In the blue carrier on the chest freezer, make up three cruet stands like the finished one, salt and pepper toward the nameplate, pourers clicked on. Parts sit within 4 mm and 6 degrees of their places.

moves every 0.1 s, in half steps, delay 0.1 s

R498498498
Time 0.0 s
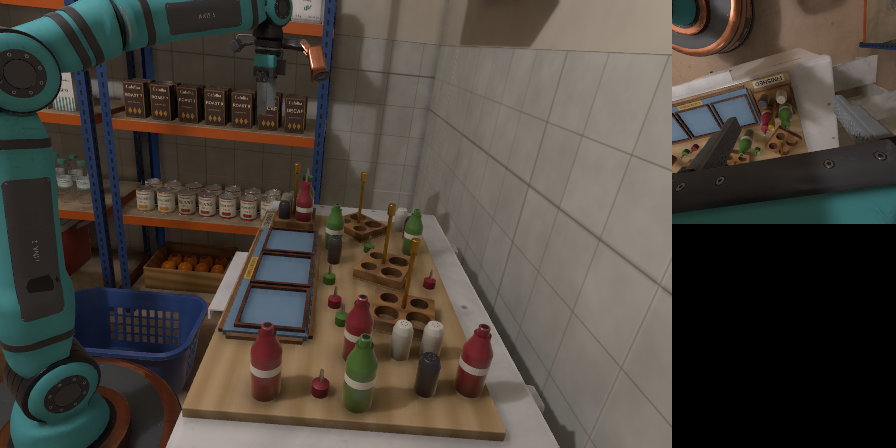C524 R459546525500600500504500600110

E510506
E536520
E569538
E597553
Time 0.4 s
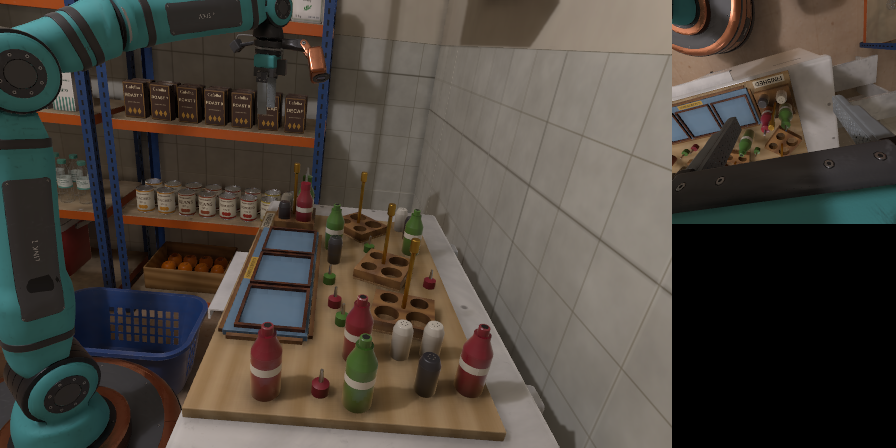C524 R460546525500600500504500600110

E606559
E594552
E563535
hold
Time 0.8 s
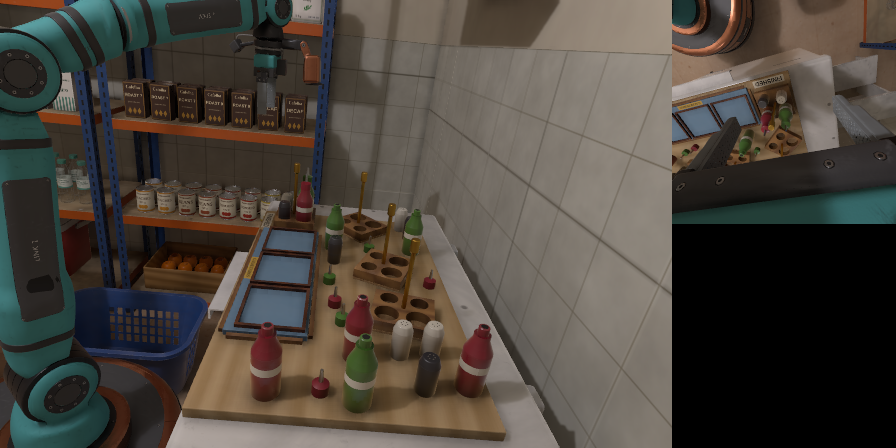C524 R459546525500600500504500600110

hold
hold
hold
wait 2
R512496493
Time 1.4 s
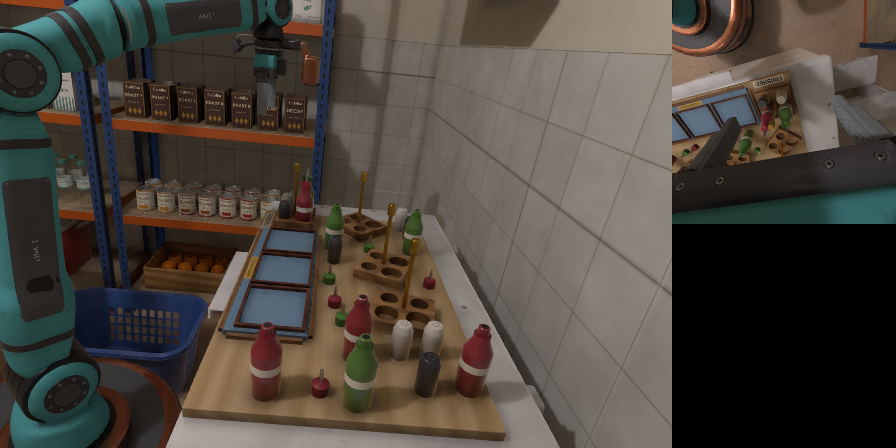C524 R459546525500600500504500600110

R530496489
R561498477
R591498468
R616498461
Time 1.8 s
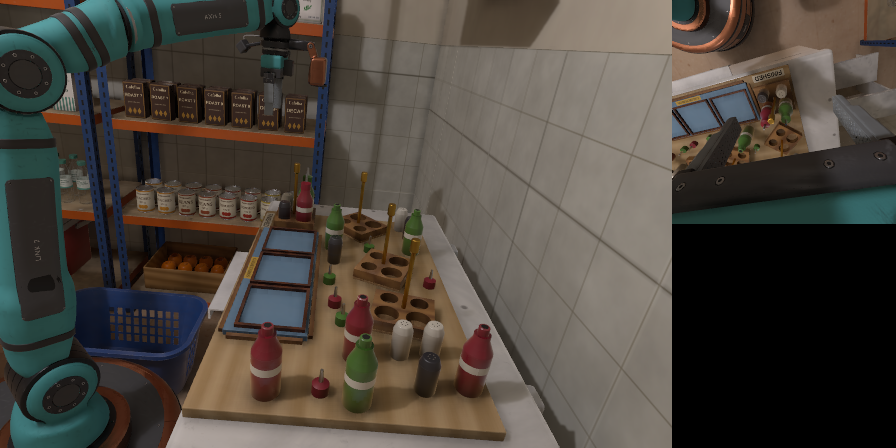C524 R465546523500600500504500600110

R632498458500500500460
R638502456500500498460
R640508454500500498460
R640524454500500498460
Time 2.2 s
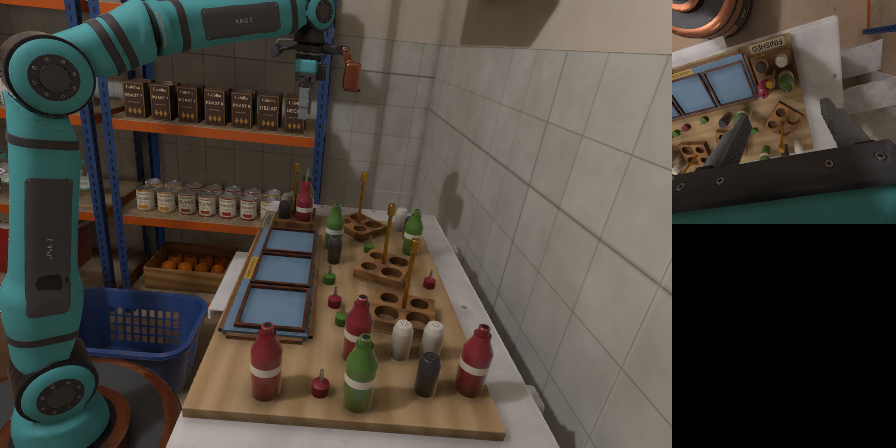C524 R487546517500600500504500600072

R640544454500500498476
R638566454
R630582456
R611588463
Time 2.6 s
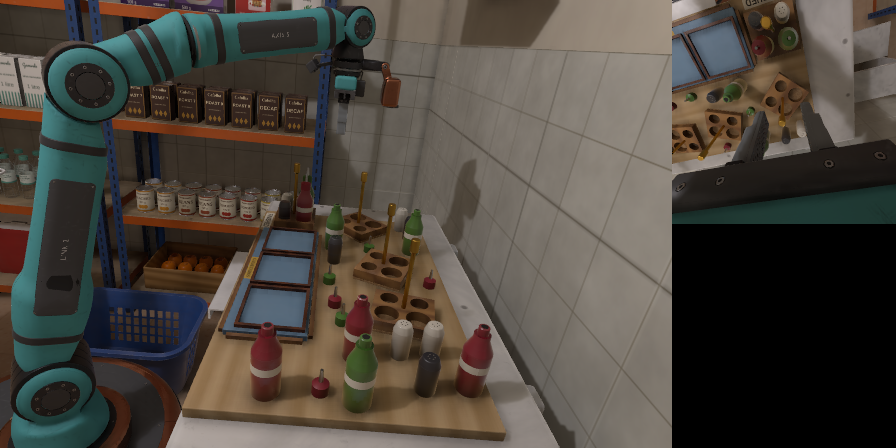C524 R510554510500600500504500600040

R587588470
R555568480
R528548489
R510526494
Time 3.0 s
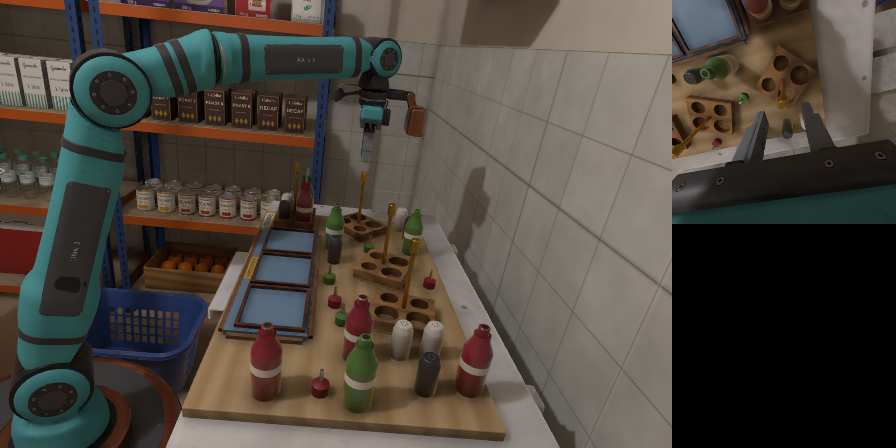C524 R524568505500600500504500600040

R500510496500500500500
hold
R498498498
hold
hold
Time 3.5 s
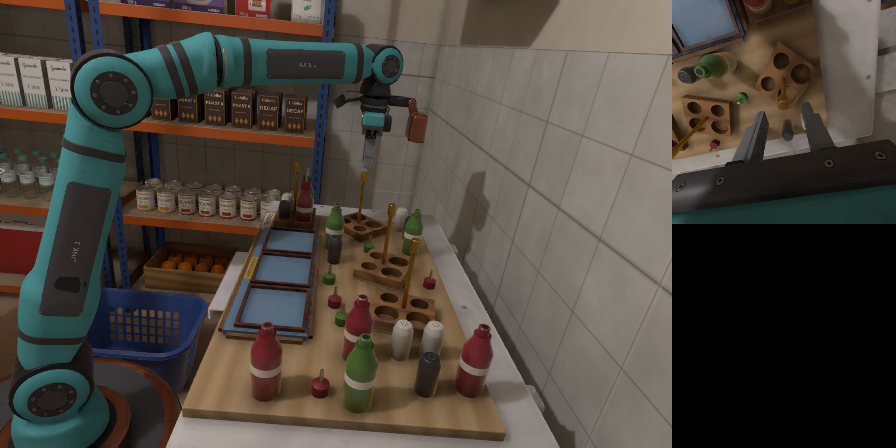C524 R525570505500600500504500600040

hold
hold
R496494498
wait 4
R496512496
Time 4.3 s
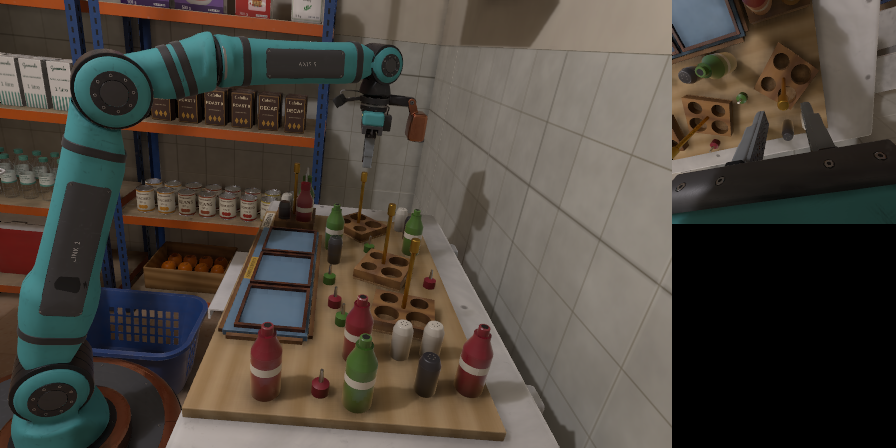C524 R525570505500600500504500600040

R496530498
R496546498
R498552498
R496546498
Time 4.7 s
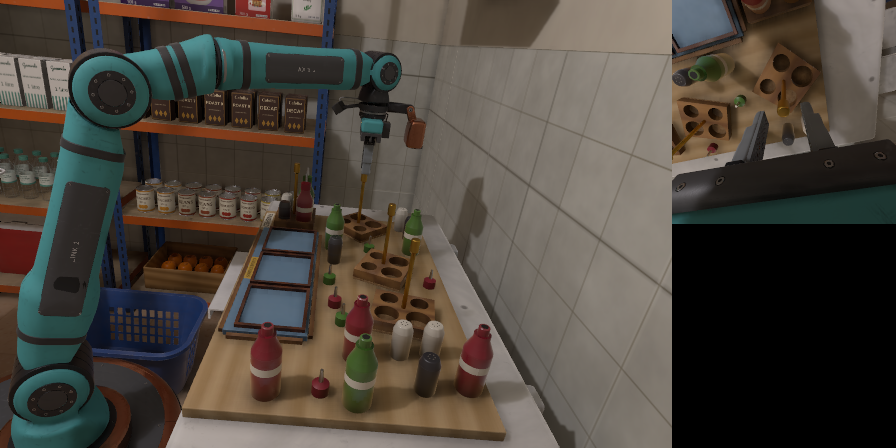C524 R524575505500600500504500600040

R498536498
R496520498
R498508498
hold
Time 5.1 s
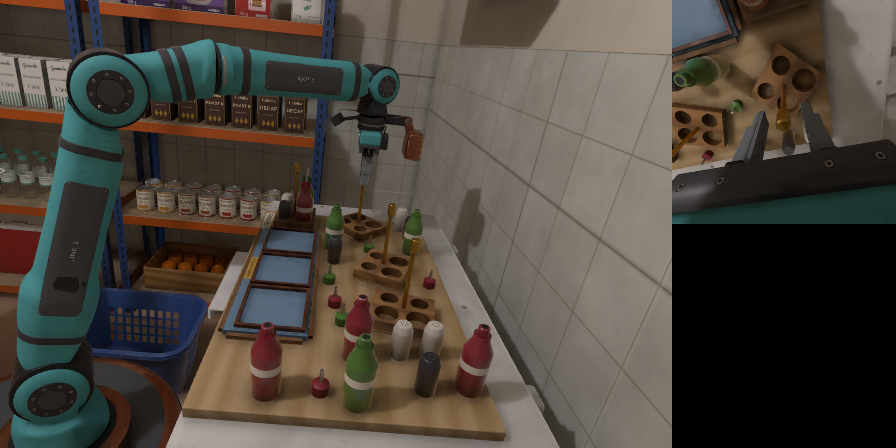C524 R524581505500600500504500600040

R498498498500500500468
hold
hold
hold
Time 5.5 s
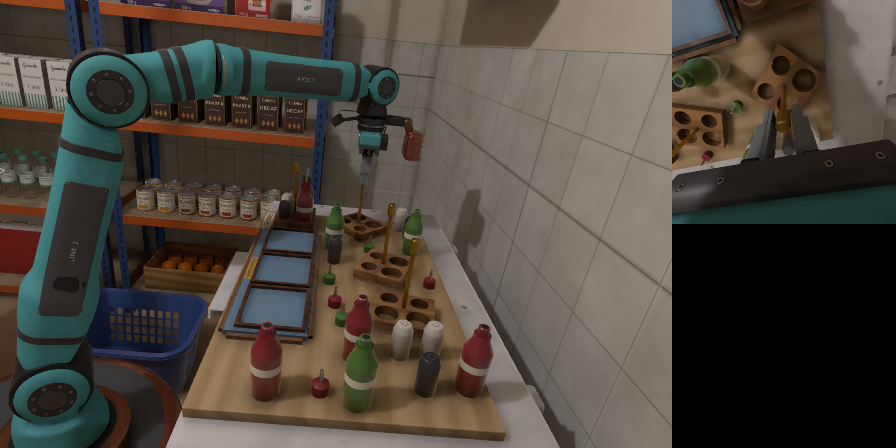C524 R524581505500600500504500600015

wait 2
R498484498
R498466498
R498434498
R498406498
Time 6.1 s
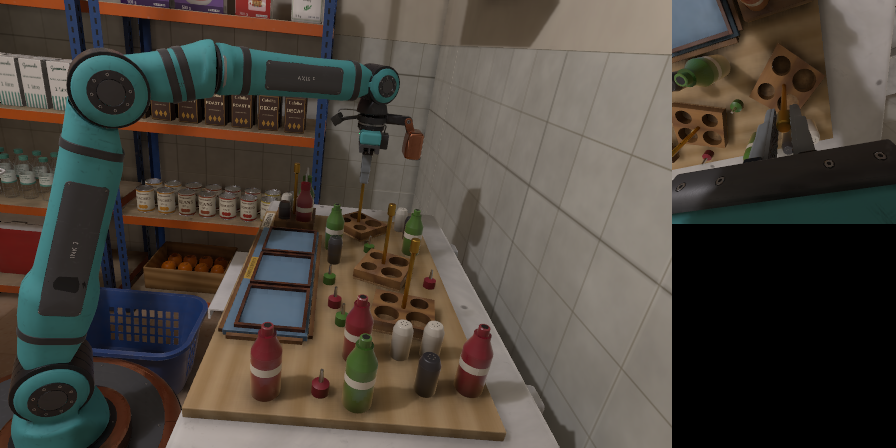C524 R524580505500600500504500600015

R498382498
R498370498
R496366496
R492368492500502500500
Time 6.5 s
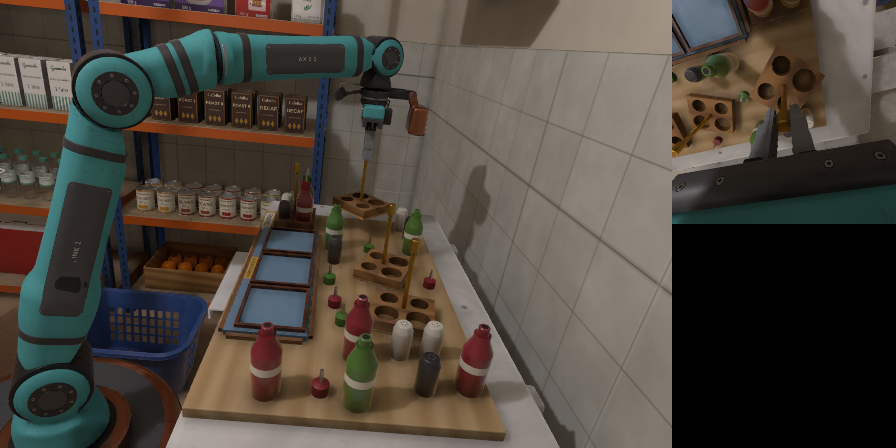C524 R524563505500600500504500600015

R473376479500512500500
R448390462500524500500
R416418441500540498500
R392448422500554498500
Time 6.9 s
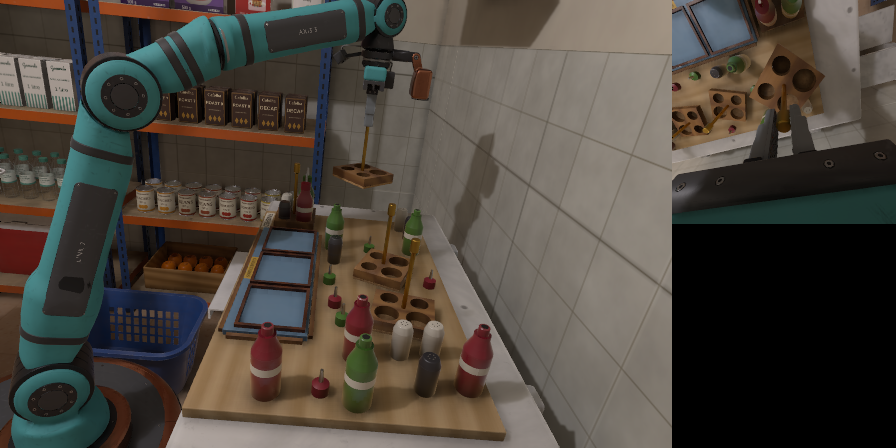C524 R522545504500600500508500600015

R375478412500562500500
R369500408500566500500
R369528407500566500500
R375556412500562500500
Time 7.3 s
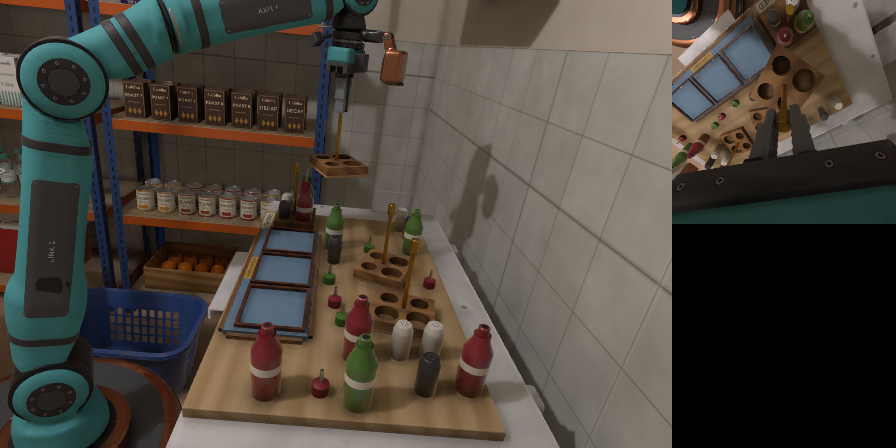C524 R506537492500600500537500593015

R394580422500552500500
R417596441500540500500
R450604464498526501500
R473606482
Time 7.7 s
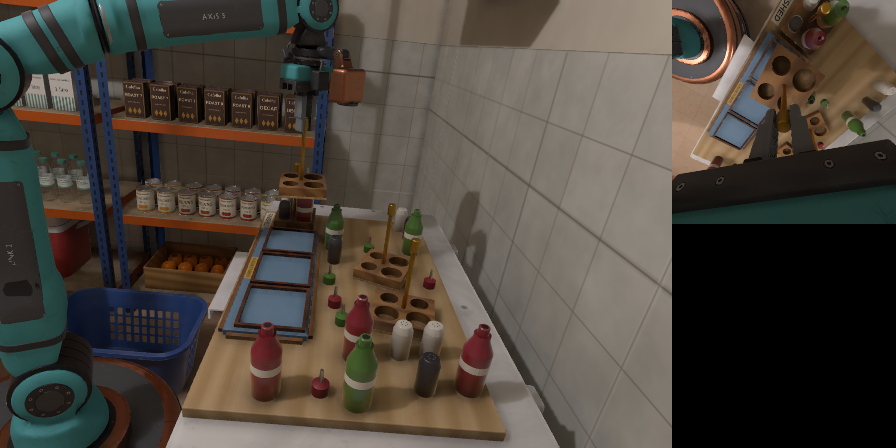C524 R486547478500600501566499576015

R490604493
R496598499
R496578499
R496554499
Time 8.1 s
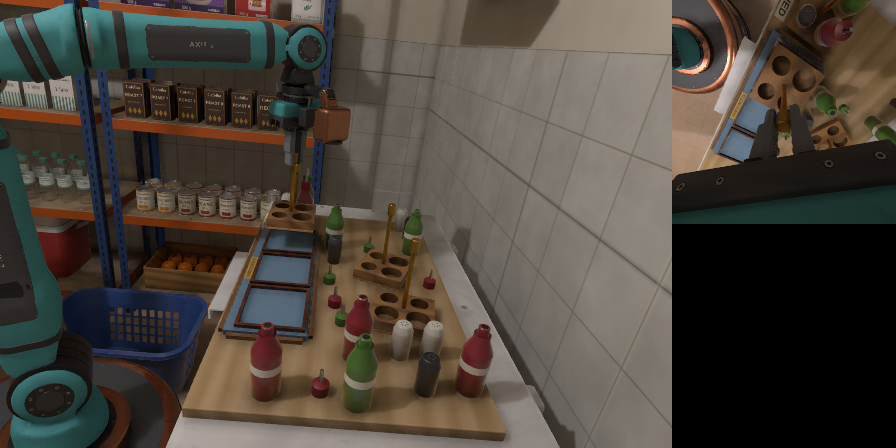C524 R482567475500600500572500570015

R497530497
hold
hold
hold
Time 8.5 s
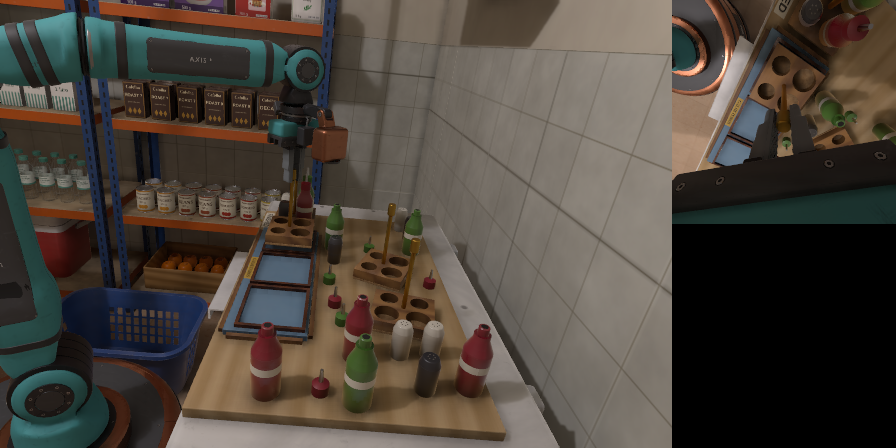C524 R482574475500600500572500570015

hold
R499498501
R499502501
R500506503
R499508501
R499508499
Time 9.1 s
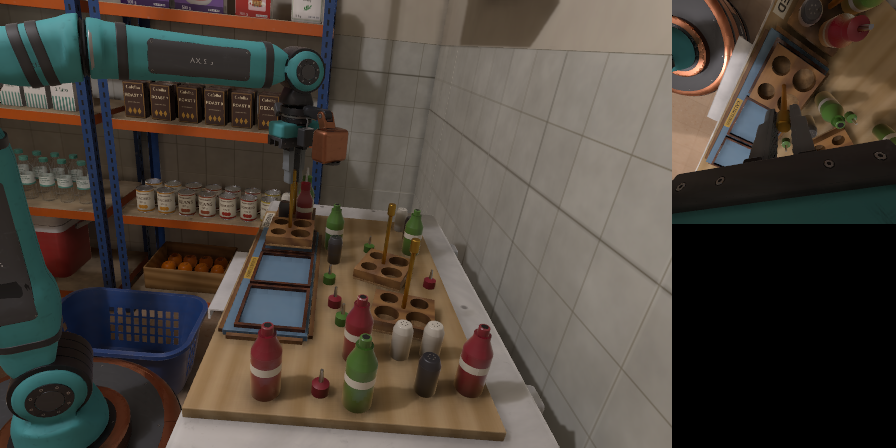C524 R482575475500600500572500570015

R499508499
R499508499
R497510500
R497508500
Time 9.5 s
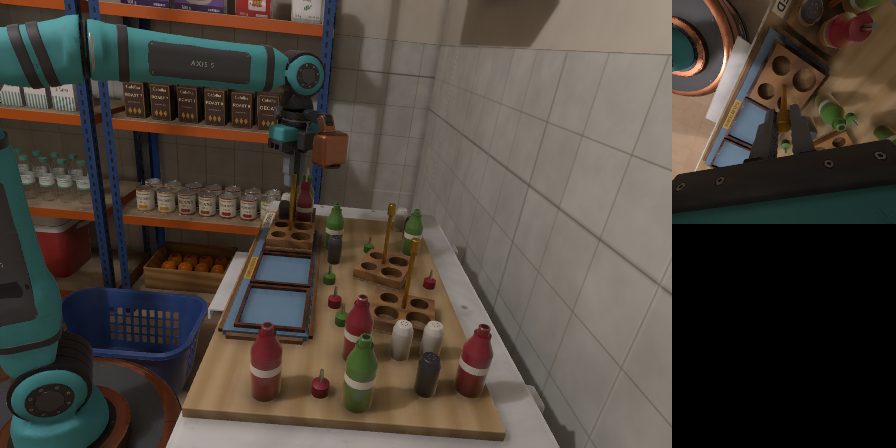C524 R482577475500600500572500570015

hold
hold
hold
R499500499500500500519
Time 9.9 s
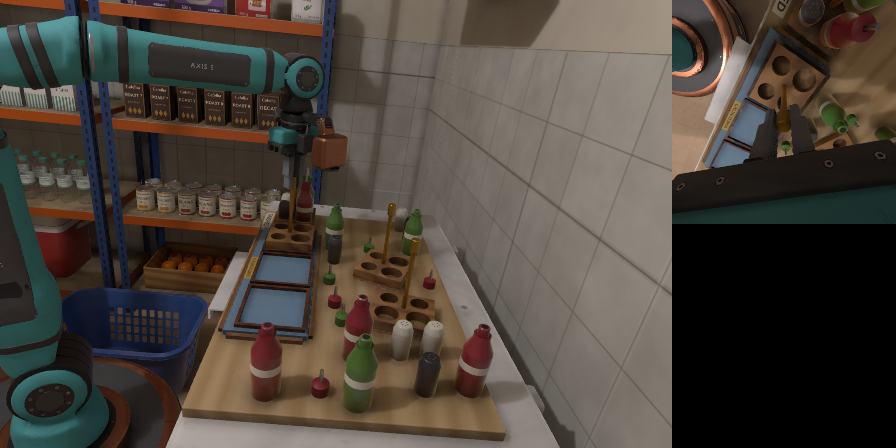C524 R482578475500600500572500570015

hold
hold
hold
R499490499
R499480499
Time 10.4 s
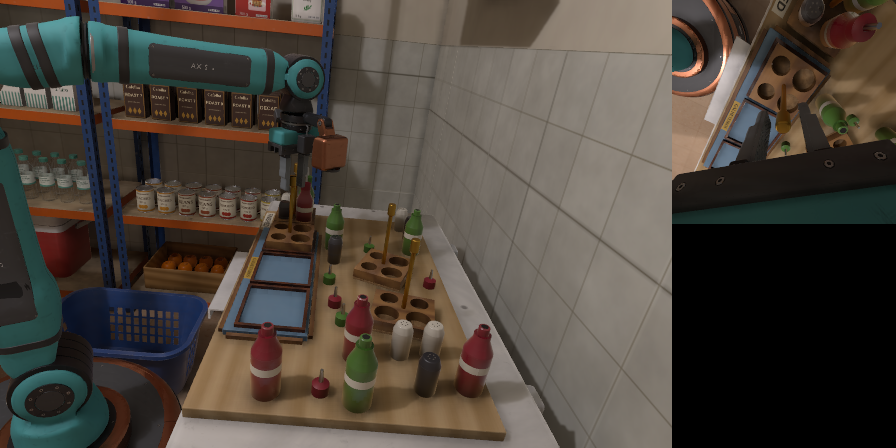C524 R482579475500600500572500570034

R503458497
R510434493500498500500
R531420483500494500500
R561422470501488499500
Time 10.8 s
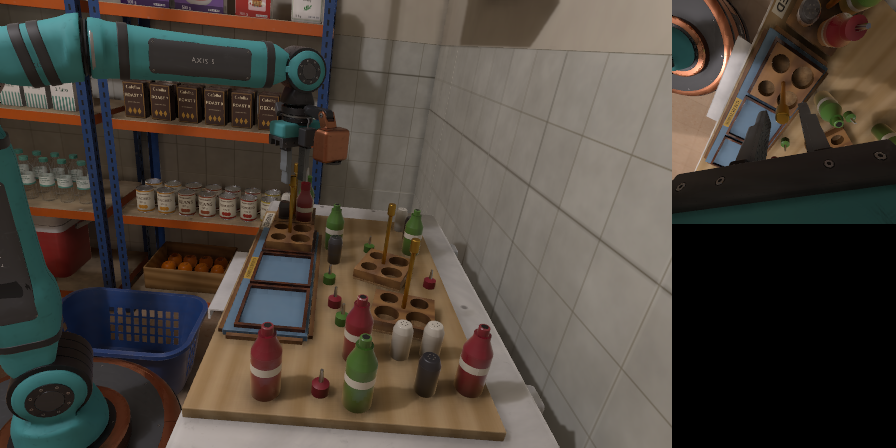C524 R483575475500600500572500570034

R592440456500484500500
R615462447500480500500
R628482442500478500506
R632492438500476500500
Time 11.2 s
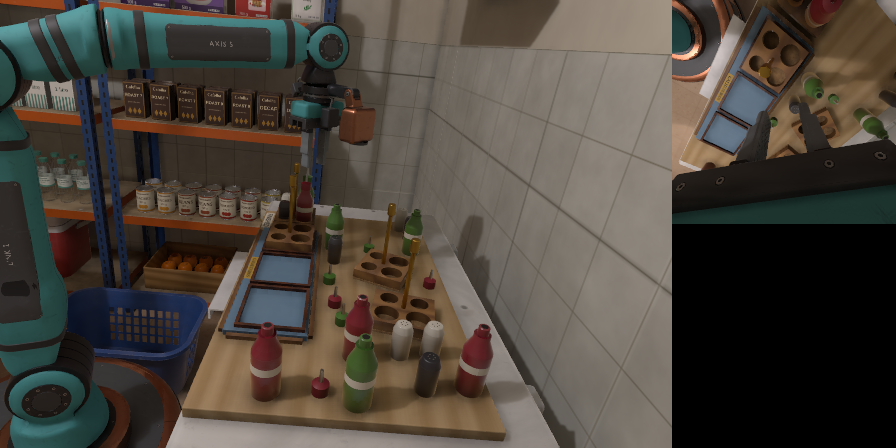C524 R495563469500600500566500575034

R633498438499476498500
R633504437499476498500
R625516441499478498500
R614534447499482498500
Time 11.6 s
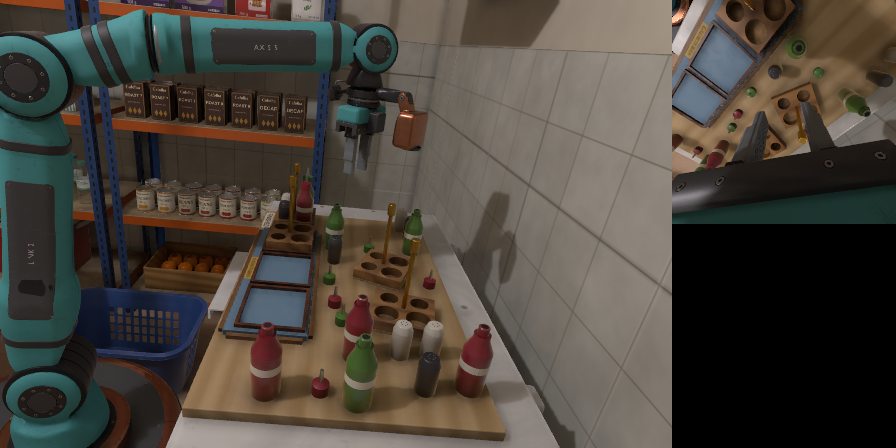C524 R517562460500600500555500584040

R587544459501486497500
R556544473502490499500
R526530486
R510514493
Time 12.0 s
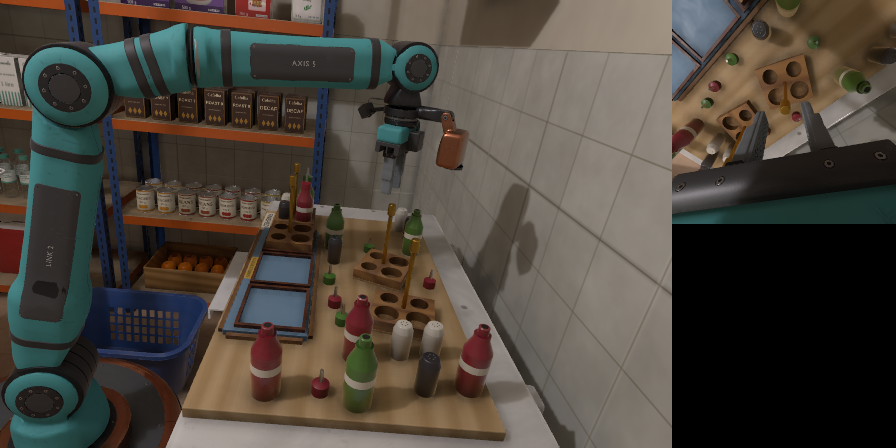C524 R534568452500600500547500588040

R501504497499500498500
R499500498
hold
hold
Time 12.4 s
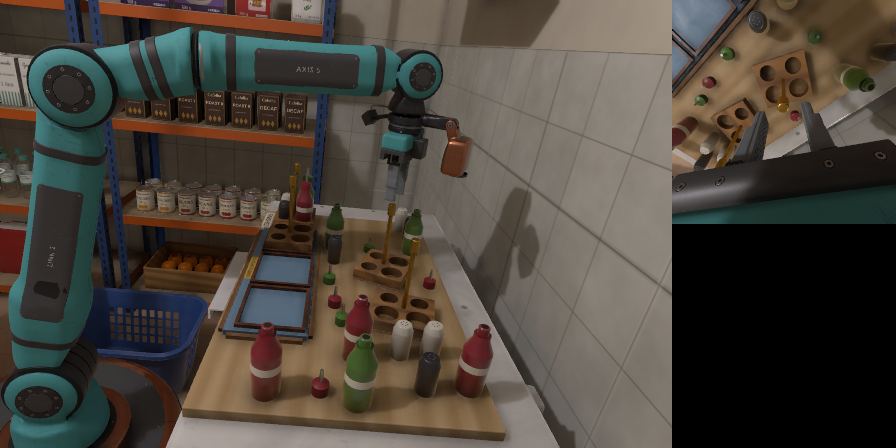C524 R535571452500600500546499589040

R499512498
R499528498
R499542498
R497548499
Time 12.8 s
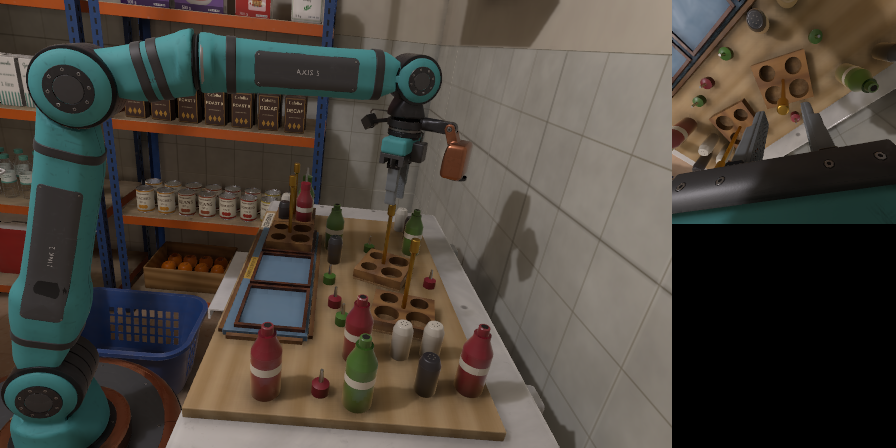C524 R535573452500600500546500589040

R497542499
R497534499
R497520499
hold
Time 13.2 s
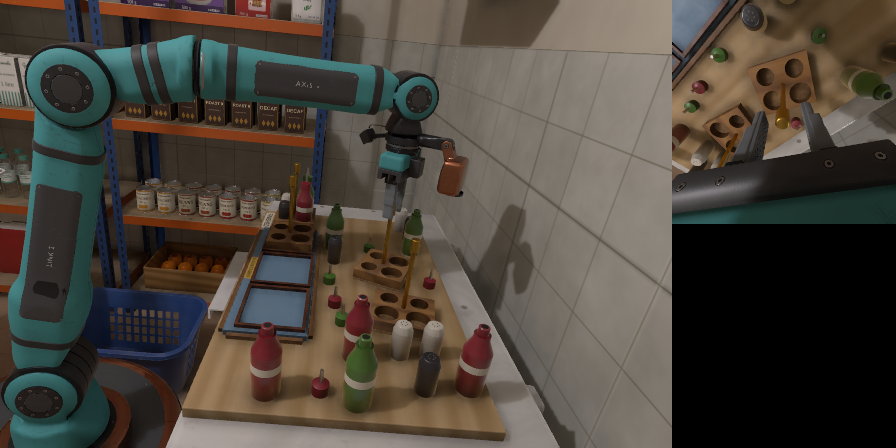C524 R535580452500600500546500589040

hold
R497498499500500500468
hold
hold
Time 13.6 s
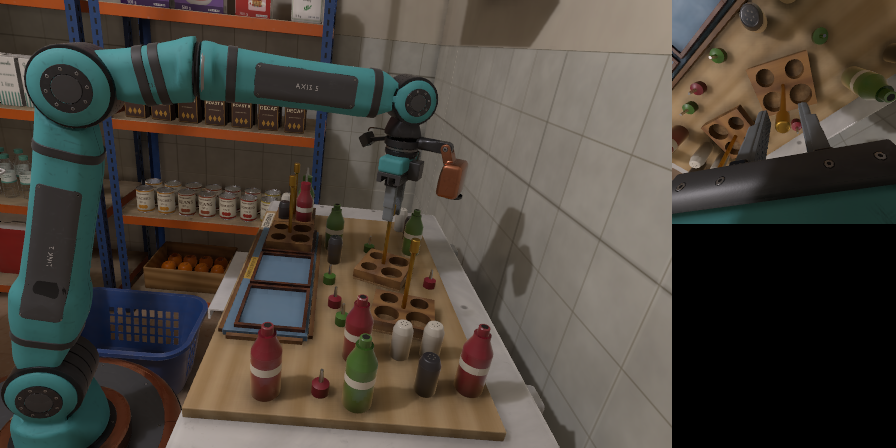C524 R535581452500600500546500589023

R499496498
hold
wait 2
R497482499
R497464499
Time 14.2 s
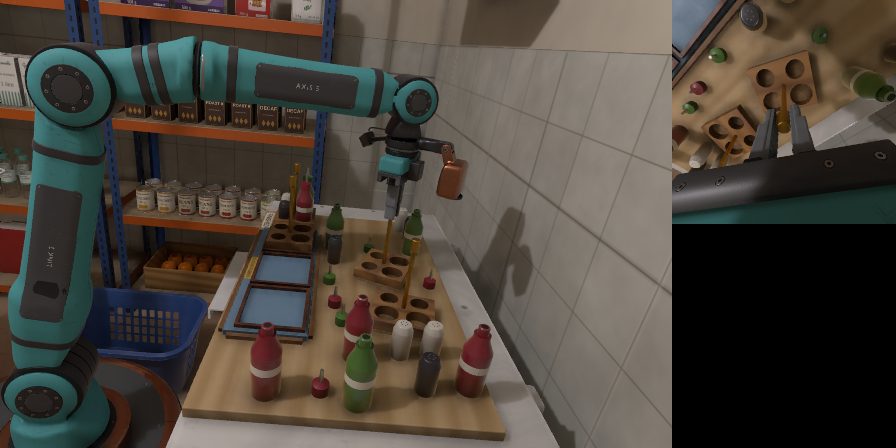C524 R535581452500600500546500589015

R497432499
R497404499
R497380499
R492370497500498500500
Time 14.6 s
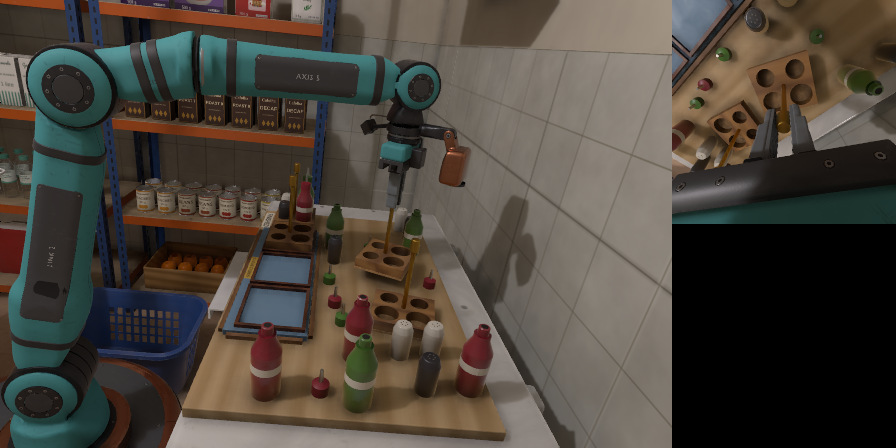C524 R535573452500600500546500589015

R472366494500494500500
R444368488500488500500
R407376480500480500500
R374392474500474500500
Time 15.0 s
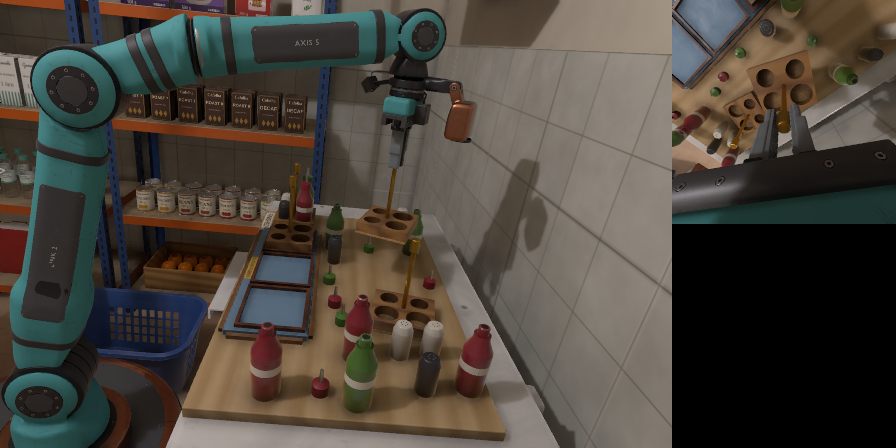C524 R533555451500600500545500589015

R353424470500470500500
R342454467500466500500
R339482466500466500500
R342500466500466500500
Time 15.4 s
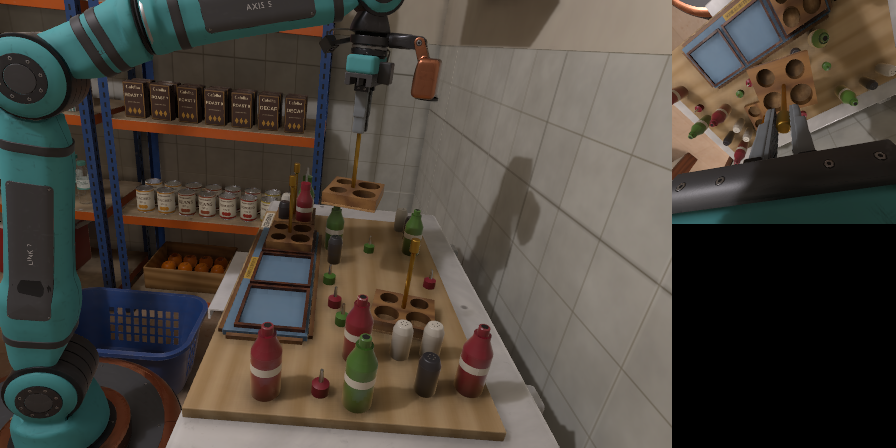C524 R510538447500600500529500596015

R359526471500470500500
R384552478500476500500
R423580485500484500500
R457596491
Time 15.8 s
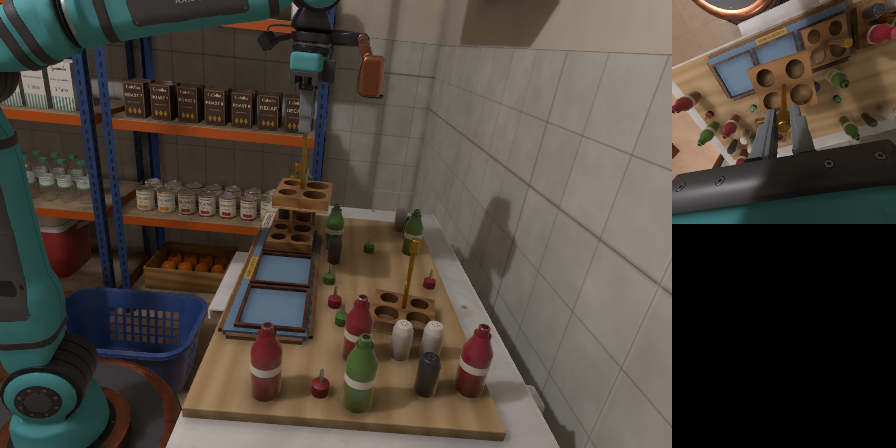C524 R489540442500600500513500599015

R482606496500496500500
R492608499
R496606500
R496598500
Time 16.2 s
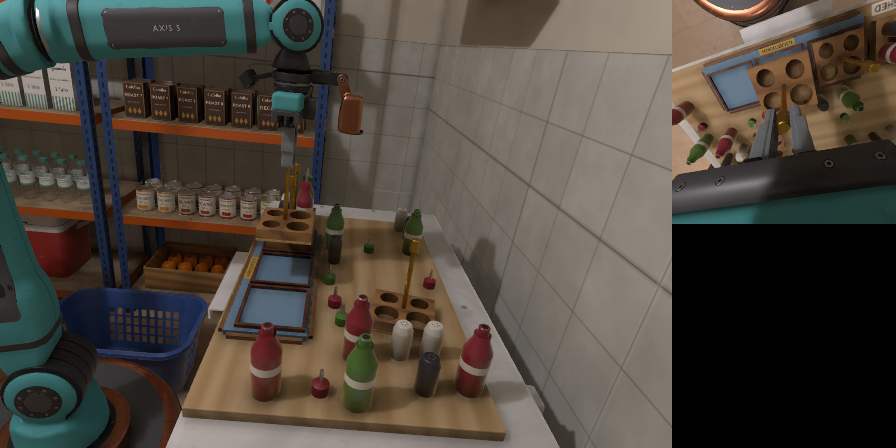C524 R482558441500600500508500600015

R498578500
R498556500
R498532500
hold
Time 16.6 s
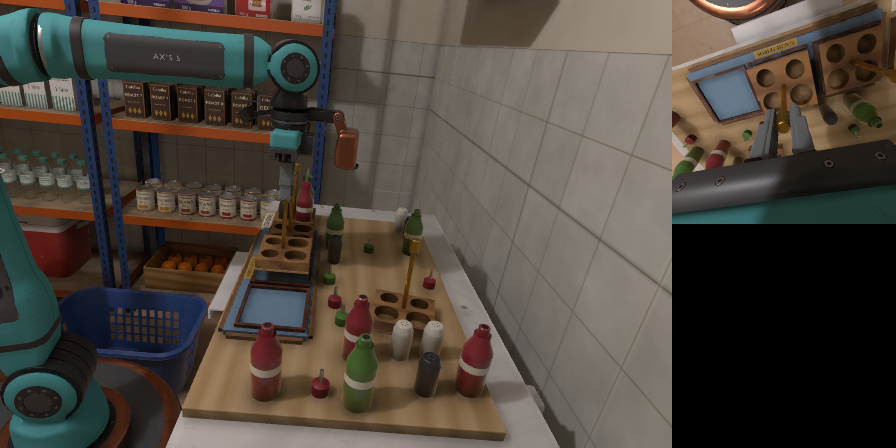C524 R482573441500600500508500600015

hold
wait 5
R500498500
hold
hold
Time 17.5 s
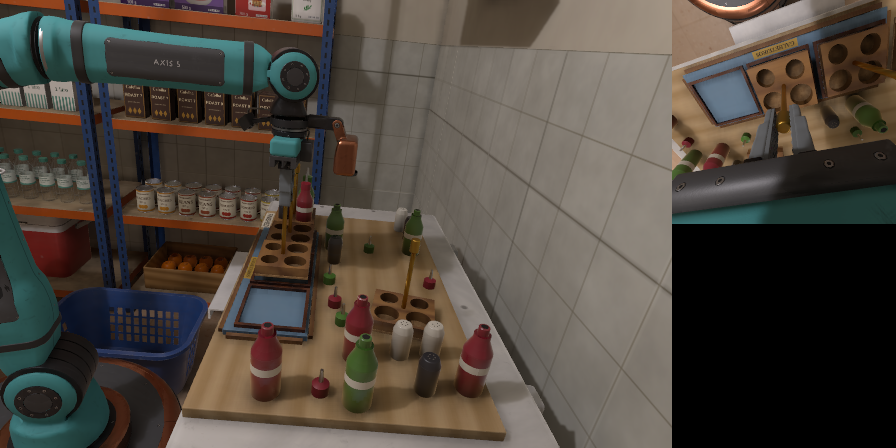C524 R482575441500600500508500600015

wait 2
R496498500
R496502500
R496506500
R496508500
R498508500
